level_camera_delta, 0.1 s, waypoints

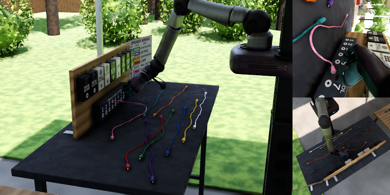R -109 572 1778, -75 65 14, -18 0 -98, 8, tips 17 30 106, 18 64 108, 6 43 74, -10 41 64, -21 39 58. Base. Camera 645, 0 31 95, 100 0 0

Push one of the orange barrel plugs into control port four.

R550488473499454501499t500500500i500500500m500500500r500499502l500501502 B499500500
